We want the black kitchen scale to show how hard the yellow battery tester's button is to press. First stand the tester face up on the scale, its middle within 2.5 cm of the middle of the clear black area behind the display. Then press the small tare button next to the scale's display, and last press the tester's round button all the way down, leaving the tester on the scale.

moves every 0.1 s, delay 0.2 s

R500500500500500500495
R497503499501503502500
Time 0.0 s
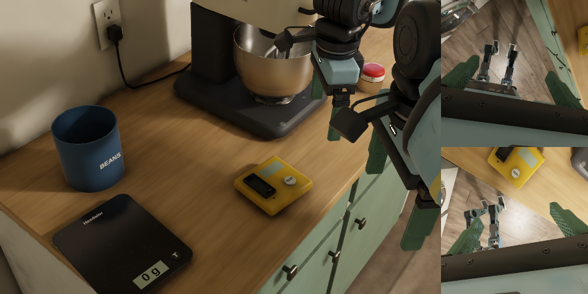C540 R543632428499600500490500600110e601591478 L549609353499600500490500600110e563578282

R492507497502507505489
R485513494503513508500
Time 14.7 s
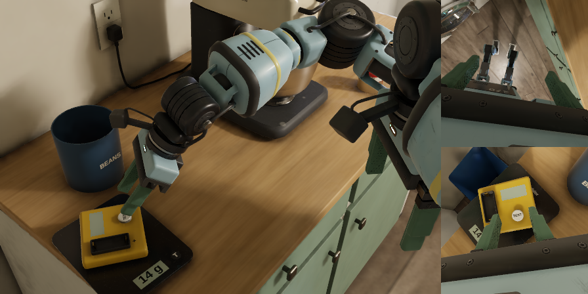C540 R456656401444582485474500597053e550604451 L549609353499600500490500600110e563578282

R527480500500500500535
R522484500
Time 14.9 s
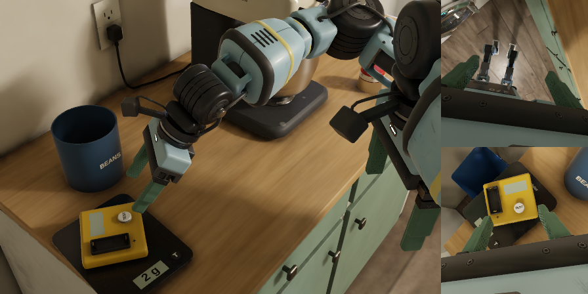C540 R462651401444582485474500597082e554601454 L549609353499600500490500600110e563578282

R516489500
R508495500
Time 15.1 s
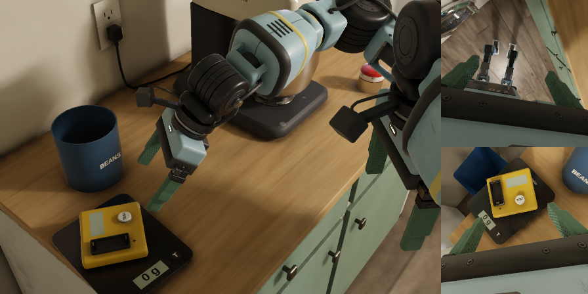C540 R468646401444581485475500597109e557599458 L549609353499600500490500600110e563578281

hold
R500500500
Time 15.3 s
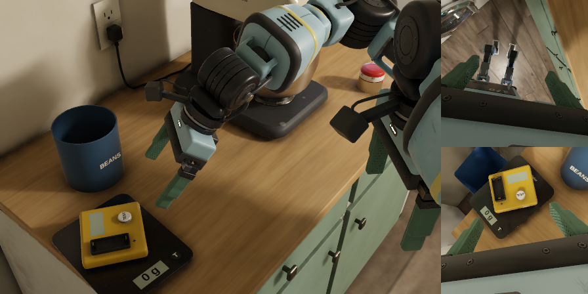C540 R471644401444581485475500597110e560598459 L549609353499600500490500600110e563578282

hold
hold
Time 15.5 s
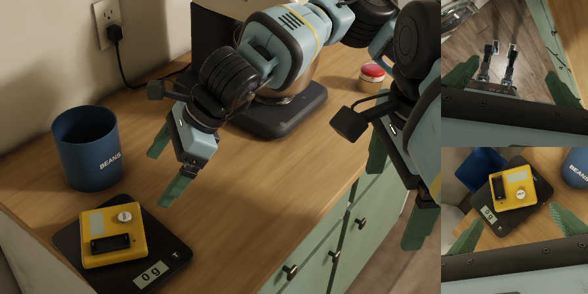C540 R471644402444581485475500597110e560598460 L549609353499600500490500600110e563578282

hold
hold
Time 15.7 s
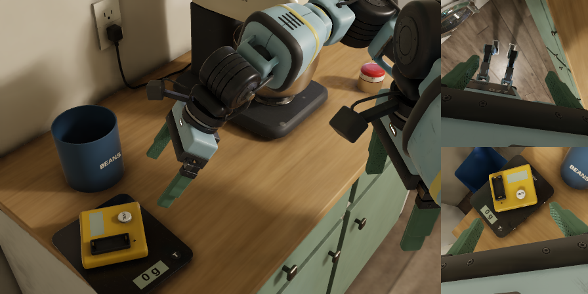C540 R471644402444582485475500597110e560598460 L549609353499600500490500600110e563578282

hold
hold
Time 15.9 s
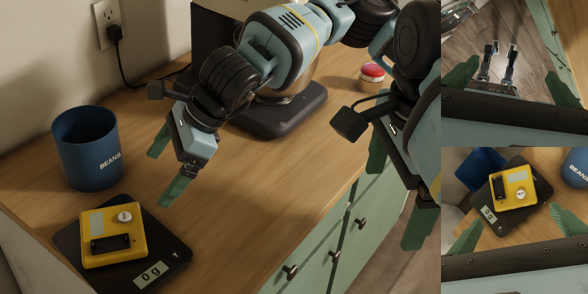C540 R471644402444582485475500597110e560598460 L549609353499600500490500600110e563578282

hold
hold
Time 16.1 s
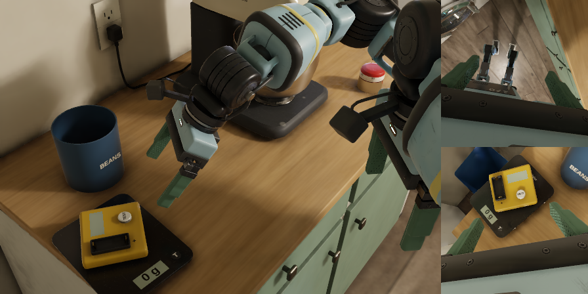C540 R471644402444582485475500597110e560598460 L549609353499600500490500600110e563578282

done
